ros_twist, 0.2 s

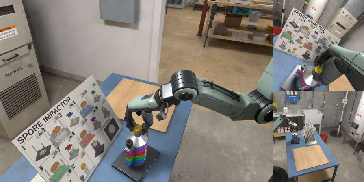R 267 440 992, 1 5 -100, 88 47 4, 21, tips 19 35 149, 30 75 149, 8 77 148, -13 51 67. Base. Camera -191 699 1520, 72 -39 -57, -46 -89 3

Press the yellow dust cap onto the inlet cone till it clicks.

twist: {linear: {x: -0.001, y: -0.002, z: -0.040}, angular: {x: 0.00, y: 0.00, z: 0.00}}
gripper: {position: 0.006}
thumb: {thumb_x: 0.000, thumb_y: 0.000, thumb_z: 0.000}
index: {index_x: 0.000, index_y: 0.000, index_z: 0.000}
middle: {middle_x: 0.000, middle_y: 0.000, middle_z: 0.000}
ring: {ring_x: 0.000, ring_y: 0.000, ring_z: 0.000}
cmd_vel: {linear: {x: 0.000, y: 0.000}, angular: {z: 0.00}}
